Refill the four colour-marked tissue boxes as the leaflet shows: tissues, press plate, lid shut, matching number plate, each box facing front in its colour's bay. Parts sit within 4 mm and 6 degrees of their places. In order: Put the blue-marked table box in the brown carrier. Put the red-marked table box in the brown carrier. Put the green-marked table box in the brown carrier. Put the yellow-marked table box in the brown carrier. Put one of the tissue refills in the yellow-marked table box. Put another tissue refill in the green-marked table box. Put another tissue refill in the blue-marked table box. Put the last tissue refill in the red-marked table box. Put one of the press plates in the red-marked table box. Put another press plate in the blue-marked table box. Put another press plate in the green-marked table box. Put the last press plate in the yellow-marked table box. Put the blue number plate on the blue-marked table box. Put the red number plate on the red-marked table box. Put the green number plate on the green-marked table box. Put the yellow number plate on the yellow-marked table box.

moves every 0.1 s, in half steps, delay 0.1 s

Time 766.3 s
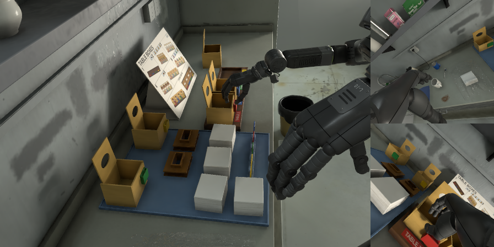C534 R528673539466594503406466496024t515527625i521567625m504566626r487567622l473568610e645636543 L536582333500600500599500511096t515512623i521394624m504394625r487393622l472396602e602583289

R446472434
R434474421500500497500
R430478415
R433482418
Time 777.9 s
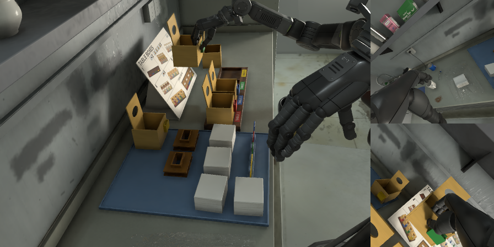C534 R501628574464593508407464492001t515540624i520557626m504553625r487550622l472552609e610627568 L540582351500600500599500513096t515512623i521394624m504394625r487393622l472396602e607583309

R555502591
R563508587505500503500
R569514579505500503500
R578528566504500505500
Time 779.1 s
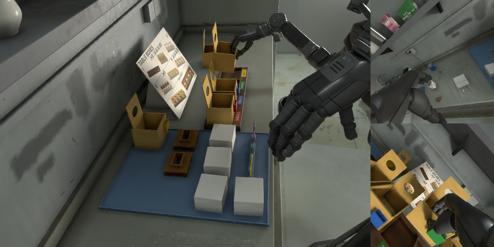C534 R541657606455588514411456489001t515539624i520557626m504553625r487550622l472552609e629657551 L540582351500600500599500513096t515512623i521394624m504394625r487393622l472396602e607583309

R505574493
R501546496
R501526496
R501510498
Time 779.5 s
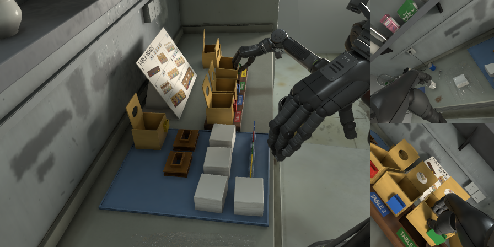C534 R543673605455588514411456489001t515539624i520557626m504553625r487550622l472552609e630662546 L540582351500600500599500513096t515512623i521394624m504394625r487393622l472396602e607583309

hold
hold
hold
R500500497
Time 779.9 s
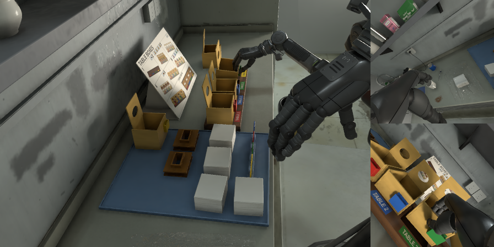C534 R543675606455588514411456489001t515539624i520557626m504553625r487550622l472552609e630663545 L540582351500600500599500513096t515512623i521394624m504394625r487393622l472396602e607583309

hold
R497500493
Rt498513495i500490497m501497499
hold
hold
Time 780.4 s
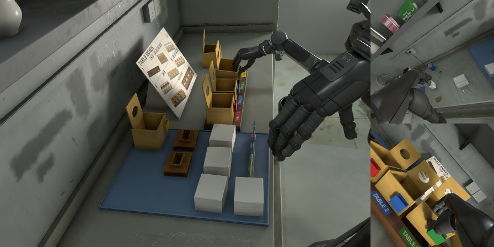C534 R543675605455588514411456489001t515539624i521557626m504553625r487550622l472552609e630663545 L540582351500600500599500513096t515512623i521394624m504394625r487393622l472396602e607583309

hold
hold
hold
R503506500498502499500
R506512499496504499500
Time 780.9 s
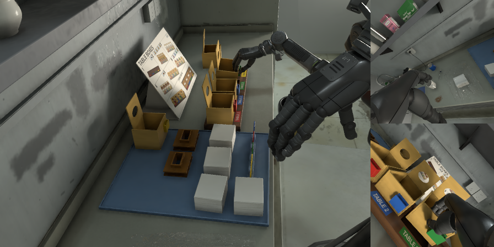C534 R543675605455588514411456489001t515539624i521556626m505553626r487550622l472552609e630663545 L540582351500600500599500513096t515512623i521394624m504394625r487393622l472396602e607583309

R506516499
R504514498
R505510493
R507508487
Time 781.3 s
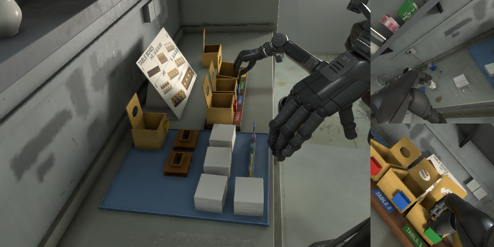C534 R544677605456589513410456492001t514539624i521557626m505554626r487550622l472552609e631664544 L540582351500600500599500513096t515512623i521394624m504394625r487393622l472396602e607583309

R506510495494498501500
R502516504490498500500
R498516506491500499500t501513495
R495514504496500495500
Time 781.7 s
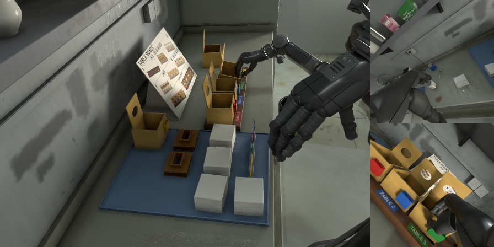C534 R545680604455589508411456493000t514539624i521556626m505554626r487550622l472552609e631664544 L540582351500600500599500513096t515512623i521394624m504394625r487393622l472396602e607583309

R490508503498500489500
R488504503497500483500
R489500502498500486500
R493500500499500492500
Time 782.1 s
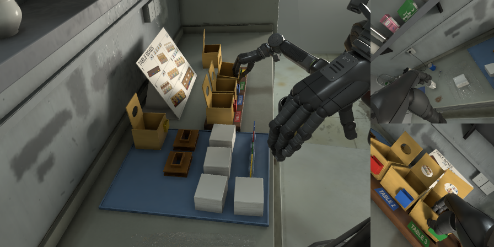C534 R543681605464593506407464494000t515540624i521556626m505554626r487550622l472552609e629661547 L540582351500600500599500513096t515512623i521394624m504394625r487393622l472396602e607583309

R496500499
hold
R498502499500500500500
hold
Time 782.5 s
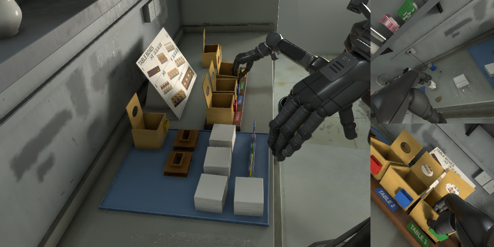C534 R543681606466594506406466494000t515540624i521556626m505554626r487550622l472552609e628660549 L540582351500600500599500513096t515512623i521394624m504394625r487393622l472396602e607583309

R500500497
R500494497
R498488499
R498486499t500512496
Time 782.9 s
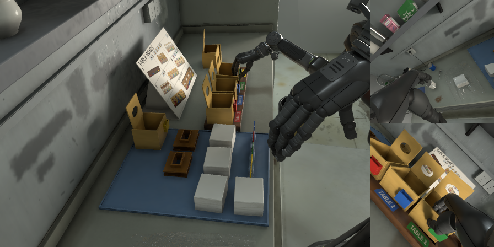C534 R543681605466594506406466494000t515540624i521556626m505554626r487550622l472552609e629660549 L540582351500600500599500513096t515512623i521394624m504394625r487393622l472396602e607583309

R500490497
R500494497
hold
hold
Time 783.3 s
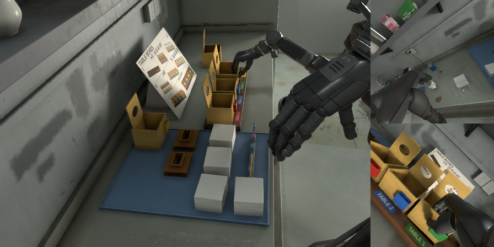C534 R543679605466594506406467494001t515539624i521556626m505554626r487550622l472552609e629659549 L540582351500600500599500513096t515512623i521394624m504394625r487393622l472396602e607583309

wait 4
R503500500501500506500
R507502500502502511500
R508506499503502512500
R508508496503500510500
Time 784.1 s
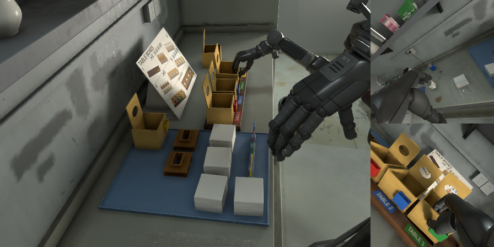C534 R543679606463593506407463495001t515539624i521556626m505554626r487550622l472552609e629660548 L540582351500600500599500513096t515512623i521394624m504394625r487393622l472396602e607583309

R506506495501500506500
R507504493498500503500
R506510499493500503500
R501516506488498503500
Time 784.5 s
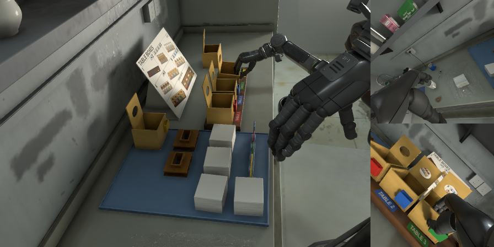C534 R545680605458591507409458495001t515539624i521556626m505554626r487550622l472552609e630663545 L540582351500600500599500513096t515512623i521394624m504394625r487393622l472396602e607583309

R498516506490498500500
R497512505495500497500
R492506501498500489500
R489500502497500483500
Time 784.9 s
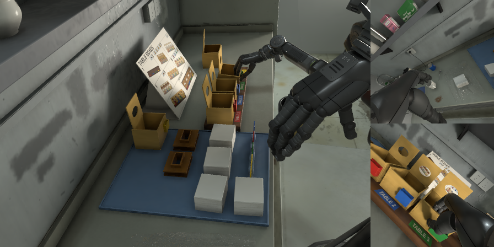C534 R545683606458591500409458497000t515540624i521556626m505554626r487550622l472552609e628661547 L540582351500600500599500513096t515512623i521394624m504394625r487393622l472396602e607583309

R489500502498500486500
R493500500499500492500
hold
hold
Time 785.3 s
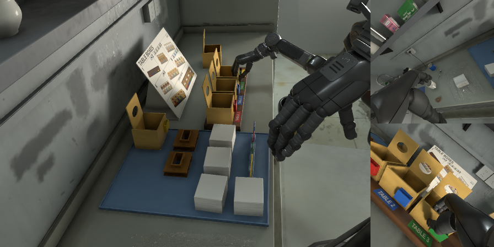C534 R543684607468595498405467497001t515539624i521556626m505554626r487550622l472552609e626658550 L540582351500600500599500513096t515512623i521394624m504394625r487393622l472396602e607583309

R500500497t500509497i500493497
Rt500503499i500498499m500499499r500499500
Rt500499500i500501500m500501500r500501500l500501500
Rt500499500i500501500m500502500r500502500l500502500
Rt500498500i500502500m500502500r500502500l500503500
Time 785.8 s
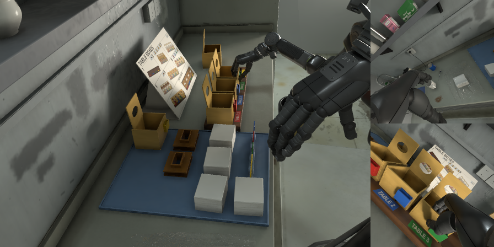C534 R543683606468595498405468497003t515538624i521558626m505554626r487551622l472552609e627658550 L540582351500600500599500513096t515512623i521394624m504394625r487393622l472396602e607583309

Rt500498500i500502500m500503500r500503500l500503500
Rt500494500i500505500m500507500r500507500l500506500
Rt500491500i500508500m500510500r500513500l500511500
Rl500509500
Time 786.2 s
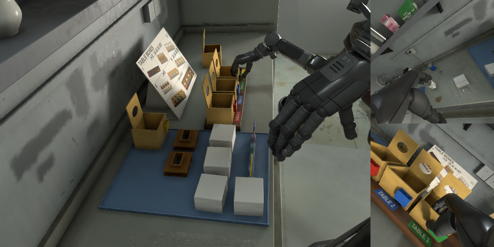C534 R543683606468595499405468497013t515533624i521562626m505560626r487557622l472558609e627658550 L540582351500600500599500513096t515512623i521394624m504394625r487393622l472396602e607583309

Ri500503500r500507500l500508500
Rl500505500
hold
hold
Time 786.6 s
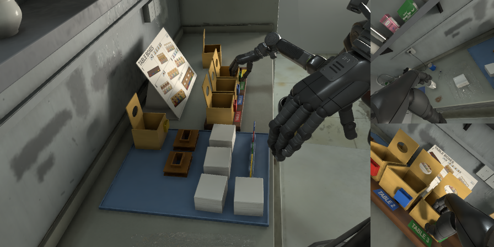C534 R543683606468595498405468497024t515528624i521567626m505566626r487567622l472568609e627658550 L540582351500600500599500513096t515512623i521394624m504394625r487393622l472396602e607583309

hold
R498480499
R500458497
R494444491
R485438477
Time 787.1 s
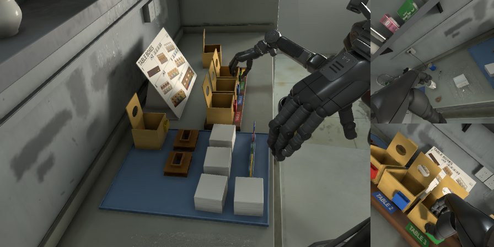C534 R543679606468595499405468497024t515528624i521567626m505566626r487567622l472569609e627657551 L540582351500600500599500513096t515512623i521394624m504394625r487393622l472396602e607583309

R470432459
R458430442501500498500
R450432432
R445434429
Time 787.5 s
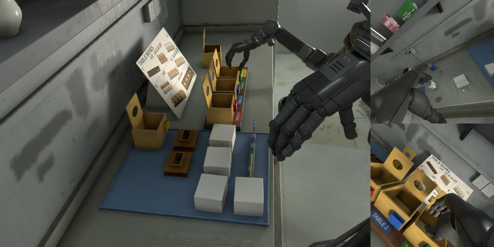C534 R537664599468595499405468497024t515528624i521567626m505566626r487567622l472569609e627655553 L540582351500600500599500513096t515512623i521394624m504394625r487393622l472396602e607583309

R441440428500500497500
R439444427
R435450426
R430456425
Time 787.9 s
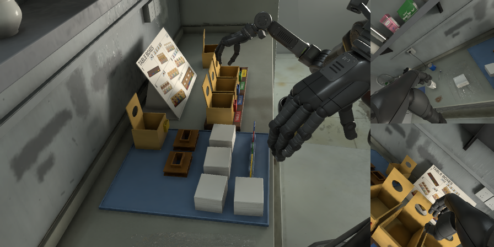C534 R525651583470595499405470497024t515528624i521567626m505566626r487567622l472569609e621652555 L540582351500600500599500513096t515512623i521394624m504394625r487393622l472396602e607583309

R429468424501500498500
R426478422
R424490424
R422500424500500500500
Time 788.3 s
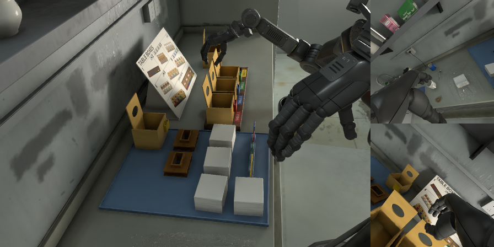C534 R509643566471596500404471497024t515528624i521567626m505566626r487567622l472569609e611646558 L540582351500600500599500513096t515512623i521394624m504394625r487393622l472396602e607583309

R422512424
R420522426500498500500
R425534426501498498500
R426540428
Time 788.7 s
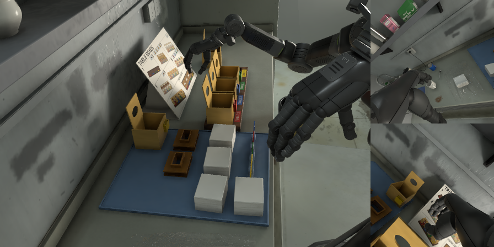C534 R493645550472596500404472497024t515528624i521567626m505566626r487567622l472569609e597643555 L540582351500600500599500513096t515512623i521394624m504394625r487393622l472396602e607583309

R428546429
R431550428500500500500
R434552428
R436554427501500498500
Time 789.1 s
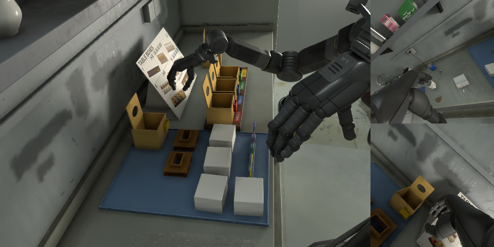C534 R477654534474596501404474497024t515528624i521567626m505566626r487567622l472569609e583647544 L540582351500600500599500513096t515512623i521394624m504394625r487393622l472396602e607583309

R439554427
R441552428
R453544439
R467534454
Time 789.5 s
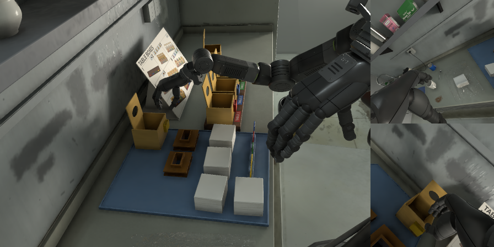C534 R463665519475597501403475497024t515528624i521567626m505566626r487567622l472569609e573648530 L539582351500600500599500513096t515512623i521394624m504394625r487393622l472396602e607583309

R481524472500500500500
R490514486
hold
R501502498
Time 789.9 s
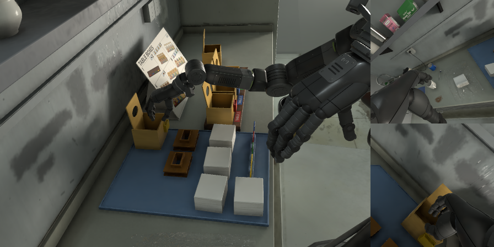C534 R458670512475597501403475497024t515528624i521567626m505566626r487567622l472569609e568648523 L540582351500600500599500513096t515512623i521394624m504394625r487393622l472396602e607583309

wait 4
R503502502
R505502503
hold
hold
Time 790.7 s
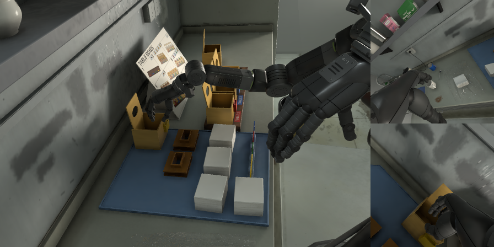C534 R458670512475597501403475497024t515528624i521567626m505566626r487567622l472569609e569648523 L540582351500600500599500513096t515512623i521394624m504394625r487393622l472396602e607583309

hold
R503520502
R507538505
R507548505
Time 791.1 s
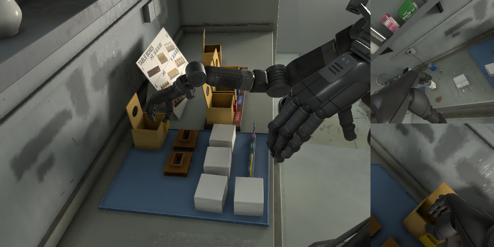C534 R458673512475597501403475497024t515528624i521567626m505566626r487567622l472569609e569649523 L540582351500600500599500513096t515512623i521394624m504394625r487393622l472396602e607583309

R503544502
R503532500
R503518500
R502510501
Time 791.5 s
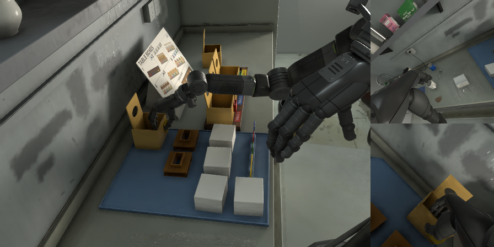C534 R459681512475597501403475497024t515528624i521567626m505566626r487567622l472569609e571652523 L540582351500600500599500513096t515512623i521394624m504394625r487393622l472396602e607583309

hold
hold
Rt500503500i500495499m499496499r500496500l500497500
Rt500505500i500493499m499494499r500494500l500495500
Ri500494500r500494500l501495500
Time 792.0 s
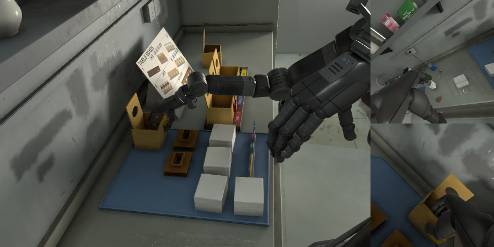C534 R459682513475597501403475497022t515528624i521565626m504565626r487566622l472568609e571652523 L540582351500600500599500513096t515512623i521394624m504394625r487393622l472396602e607583309

Rt500504500i500496500m500495500r500494500l501495500
Rt500504500i500495500m500496500r500494500l500495500
Rt499504500i500495500m500496500r500494500l500495500
Rt499504500i500495500m500495500r500494499l500495500
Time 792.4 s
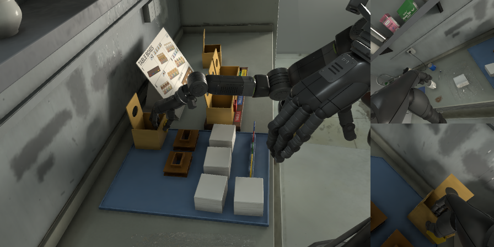C534 R459682513475597501403475497009t516534624i521558625m504558625r487557622l473561609e571652523 L540582351500600500599500513096t515512623i521394624m504394625r487393622l472396602e607583309

Rt500504500i500499500l500495500
Rt500499500m500495500l500495500
Rt500504499i499496499m501500500r500497500l500495500
Rt501510497i499492498m501500499
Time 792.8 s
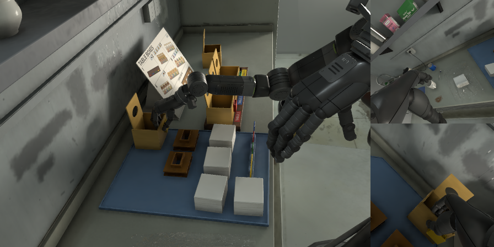C534 R459682513475597501403475497004t515536625i521556626m504553625r487552621l472554609e571652523 L540582351500600500599500513096t515512623i521394624m504394625r487393622l472396602e607583309

Rt501516494i499490496m500499498
R503498500i499490496m500498498
R503486500t501515495i499489496m500497499r501497499l500499500
R502474501
